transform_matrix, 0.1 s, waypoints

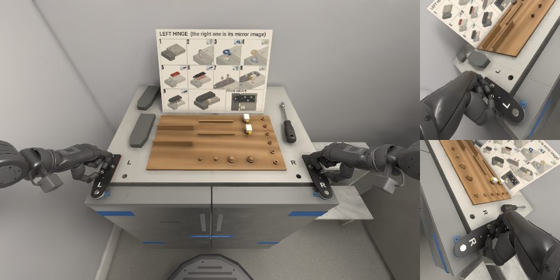R 392 -341 9, 2 2 -100, 83 56 3, 7, tips 17 32 106, 18 63 108, 6 43 74, -10 40 65, -22 40 58. L 391 334 8, 3 -2 -100, -90 44 -4, 7, tips 17 -32 106, 18 -63 108, 6 -43 73, -10 -40 65, -22 -40 58. Base. Head 0 43. Camera 126 0 467, 65 0 -76, 0 -100 0
right matrix: -0.560 0.828 0.025 0.392 0.828 0.560 0.024 -0.341 0.006 0.034 -0.999 0.009; gripper: 0.007; thumb: 0.017 0.032 0.106; index: 0.018 0.063 0.108; middle: 0.006 0.043 0.074; ring: -0.010 0.040 0.065; little: -0.022 0.040 0.058
left matrix: -0.436 -0.899 0.033 0.391 -0.900 0.436 -0.021 0.334 0.005 -0.039 -0.999 0.008; gripper: 0.007; thumb: 0.017 -0.032 0.106; index: 0.018 -0.063 0.108; middle: 0.006 -0.043 0.073; ring: -0.010 -0.040 0.065; little: -0.022 -0.040 0.058
base: 0.000 0.000 0.000
head: 0.001 0.751

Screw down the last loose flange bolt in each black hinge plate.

right matrix: -0.716 0.698 0.026 0.392 0.698 0.715 0.026 -0.341 0.000 0.036 -0.999 0.009; gripper: 0.006; thumb: 0.017 0.032 0.105; middle: 0.007 0.044 0.074; ring: -0.010 0.040 0.066
left matrix: -0.244 -0.969 0.037 0.392 -0.970 0.243 -0.014 0.335 0.005 -0.039 -0.999 0.008; index: 0.017 -0.063 0.108; middle: 0.006 -0.043 0.074
